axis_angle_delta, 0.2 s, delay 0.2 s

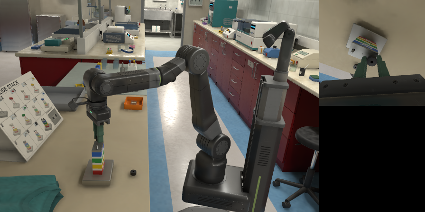R 481 319 150, 0 0 -100, 72 -70 0, 23. Base. Camera 65 1204 664, 20 -91 -37, -97 -23 4

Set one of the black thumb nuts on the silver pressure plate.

position: 0.0 0.0 -0.2; rotation: 0.00 0.00 -1.00 51.8; gripper: 1.7
base: 0.0 0.0 0.0
